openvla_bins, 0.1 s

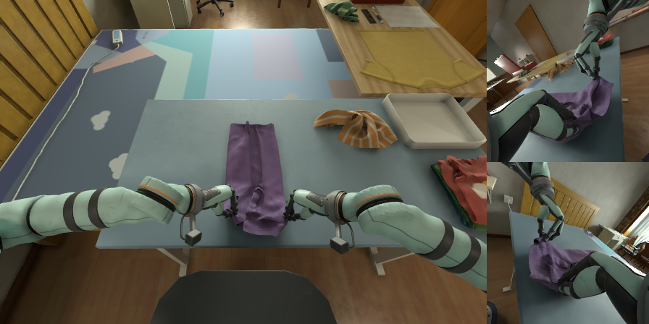R 112 131 525, -30 64 71, -60 -70 38, 0, tips 13 36 104, 19 45 106, 4 34 102. L -29 122 532, 29 65 71, -67 67 -33, 0, tips 13 -31 105, 18 -44 106, 5 -44 105. Base. Head 0 50. Camera 1371, 0 -55 -83

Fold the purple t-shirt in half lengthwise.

128 123 125 126 128 127 0 128 128 128 128 128 128 128 128 128 128 123 126 126 127 129 0 128 128 128 128 128 128 128 128 128 128 128 128 128 128
